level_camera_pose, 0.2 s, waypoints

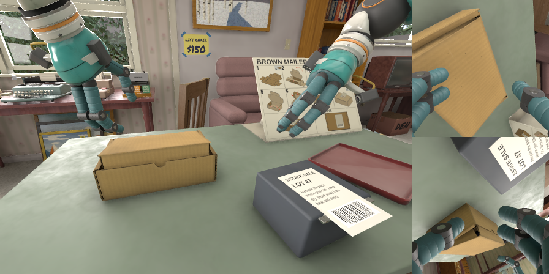R 153 109 314, -60 78 -18, -18 -35 -92, 36, tips 0 -26 145, 12 28 146, -12 26 146. L -169 88 348, 15 85 50, 16 -52 84, 69, tips 0 44 146, 12 -43 147, -12 -42 147. Base. Camera 249, 0 39 92, 100 0 0
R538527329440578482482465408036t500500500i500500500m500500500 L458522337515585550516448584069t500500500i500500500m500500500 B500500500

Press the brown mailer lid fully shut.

R546525322443580481466456417025t500509498i500493499m500493499 L466523338511585552519447583071m500499500
